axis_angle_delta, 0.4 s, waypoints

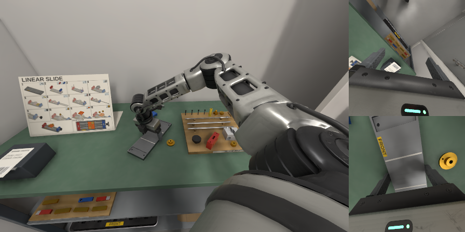R 491 -264 17, 7 -19 -98, -94 -35 0, 91. L 422 261 301, 0 0 -100, 0 100 0, 110. Base. Head -43 36. Camera 106 -61 445, 59 -55 -59, -68 -73 0

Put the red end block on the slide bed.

right position: -0.1 0.1 0.1; rotation: -0.70 0.69 0.17 0.5; gripper: 10.4
left position: -0.1 0.1 0.0; rotation: -0.49 -0.87 -0.04 0.1
base: 0.0 0.0 0.0
